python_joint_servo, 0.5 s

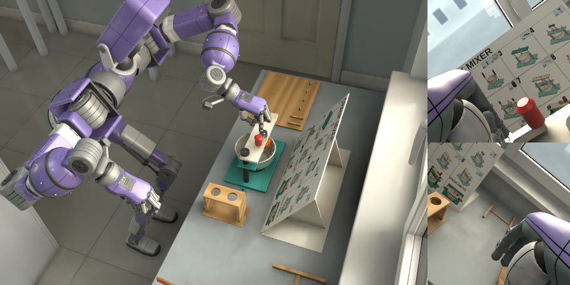R joints 153 98 -83 115 93 -88 13, 405 -427 253, 0 -1 -100, 100 9 0, 40, tips 15 19 124, 23 74 125, 6 74 125, -10 40 66. L joints 147 22 -105 109 50 -77 96, 595 -7 193, 33 0 -94, -94 -1 -33, 0, tips 21 -44 80, 18 -45 124, 6 -44 74, -10 -40 67. Torso joints 301. Base. Camera 930 -969 1287, -31 59 -75, 92 38 -8
right.servo_j([2.676, 1.715, -1.448, 2.006, 1.629, -1.536, 0.219])
right.gripper.move(0.040)
right.move_thumb(0.015, 0.019, 0.124)
right.move_index(0.023, 0.074, 0.125)
right.move_middle(0.006, 0.074, 0.125)
right.move_ring(-0.010, 0.040, 0.066)
left.servo_j([2.568, 0.388, -1.836, 1.905, 0.881, -1.343, 1.681])
left.gripper.move(0.000)
left.move_thumb(0.021, -0.044, 0.080)
left.move_index(0.018, -0.045, 0.124)
left.move_middle(0.006, -0.044, 0.074)
left.move_ring(-0.010, -0.040, 0.067)
torso.move(0.301)
base.move(0.000, 0.000, 0.000)

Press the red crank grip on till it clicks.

right.servo_j([2.675, 1.715, -1.448, 2.011, 1.628, -1.536, 0.223])
right.move_thumb(0.014, 0.019, 0.124)
left.servo_j([2.602, 0.266, -1.790, 1.797, 0.961, -1.373, 1.659])
left.move_thumb(0.022, -0.045, 0.080)
left.move_index(0.018, -0.047, 0.125)
